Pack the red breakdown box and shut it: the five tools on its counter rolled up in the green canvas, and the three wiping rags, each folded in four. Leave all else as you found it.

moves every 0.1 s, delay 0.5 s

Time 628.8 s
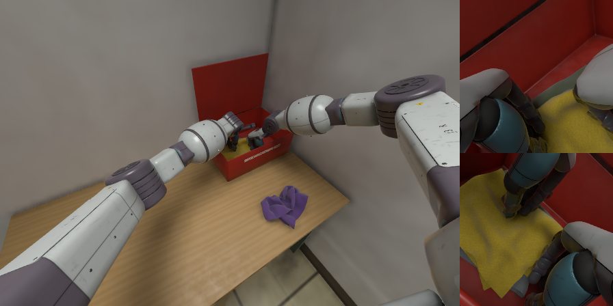C546 R538682428516598488440519577016t522540653i530576655m506576655e604559340 L506676432512599493527490404008t522457654i530428655m506428654e438603317 E488545

R499506501 Li500499500
R501506500 Lm500498501
R500506499i500501500
R500505499
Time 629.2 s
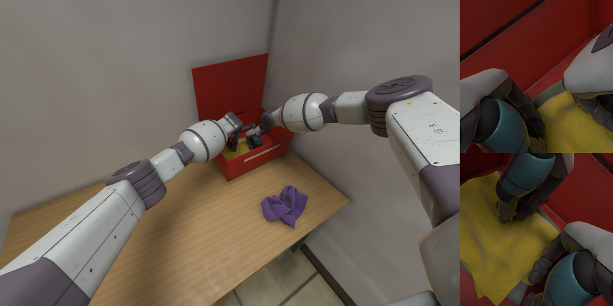C546 R536681431518597485440523577016t522540653i530576655m506576655e599561342 L506676432512599493527490404008t522457654i530428655m506428654e438603317 E488545

R500504499i500502500
hold
Ri500503500m500500499
hold
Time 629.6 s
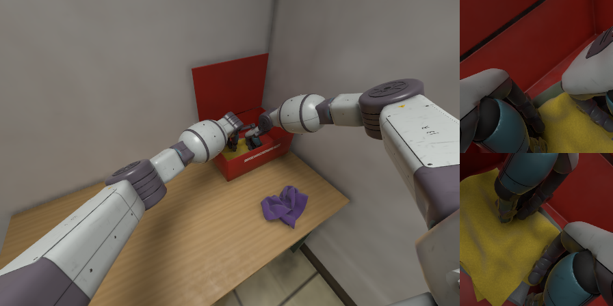C546 R535683431519597484440524576015t522540653i530575655m506576655e597563343 L506676432512599493527490404008t522457654i530428654m506428654e438604317 E488545

Ri500504501
hold
Li500500501
hold
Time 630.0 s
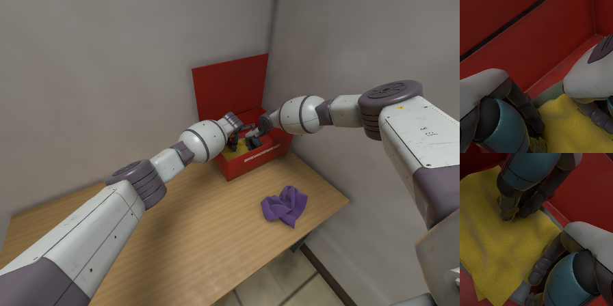C546 R535685431519597484440524577015t522540653i530574654m506576655e597564343 L506676432512599493527490404009t522457654i530428654m506428654e439604317 E488545

hold
Ri501504502m499500501 Lm500499501
hold
Li499500499
Ri500505501m501500500
hold
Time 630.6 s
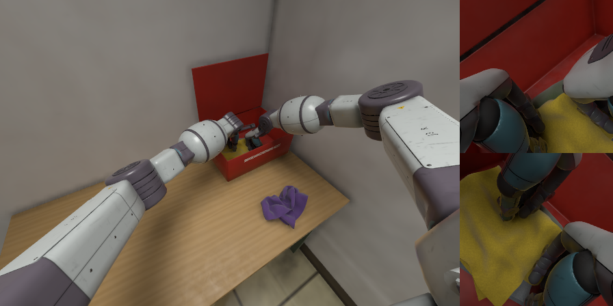C546 R535685431519597485440524577015t522540653i530575654m506576654e598563343 L506676432512599493527490404009t522457654i530428655m506428654e438604317 E488545

Li500499500
hold
Lm499498501
hold
Ri500506502 Li501500500
Ri500506501m500500499 Lm500499500
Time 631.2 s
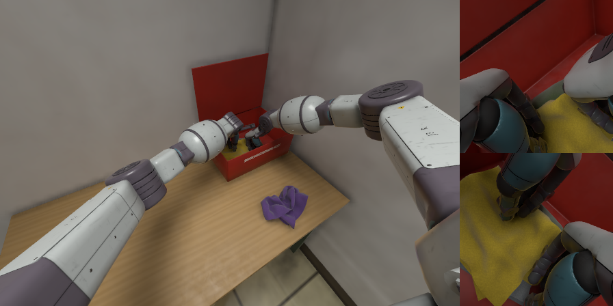C546 R535684431519597485440524577015t522540653i530575654m506576655e598563343 L506676432512599493527490404008t522457654i529428654m506428655e438604317 E488545

hold
R500503500
R501503498
R502503496m499500501
R503503495
R503503494499500499500
R503504494i501503501
R503504493i501501501m501500500
R504505493499500499500i501500501
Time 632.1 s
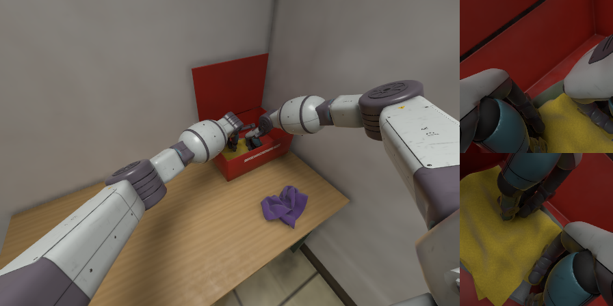C546 R536684431519597485440524577016t522540653i530576654m506576654e598563342 L506676432512599493527490404008t522457654i530428654m506428654e438604317 E488545

R504505494i500499501
R503505495498500499500i500498500 Lm501498501
Ri500497500
Ri500497499
